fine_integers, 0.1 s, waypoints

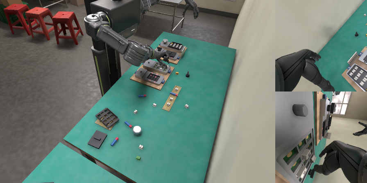R 382 114 56, 80 12 -59, -12 99 3, 15, tips 13 20 104, 13 59 105, 5 37 62, -9 34 56, -18 33 50. L 328 465 264, 0 0 -100, -100 0 0, 81, tips 13 10 103, 18 -89 104, 3 -90 105, -11 -90 102, -24 -88 86. Base. Camera 811 -768 763, -43 55 -72, 79 62 0
38210,11370,5609,-1150,21950,1043,1522,1298,2012,10420,1309,5903,10536,549,3684,6218,-863,3366,5563,-1794,3302,5044,32766,46529,26409,22193,-22193,-1,8060,1266,1037,10329,1773,-8905,10425,337,-8955,10525,-1054,-9011,10210,-2367,-8788,8574,0,0,0

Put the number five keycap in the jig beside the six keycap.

38210,11370,5209,-1136,21968,1056,1450,1303,2008,10421,1305,5911,10535,470,3668,6279,-869,3368,5573,-1773,3302,5049,32761,46486,26427,22204,-22204,-13,8060,1266,1037,10329,1773,-8905,10425,337,-8955,10525,-1054,-9011,10210,-2367,-8788,8574,11,14,-2
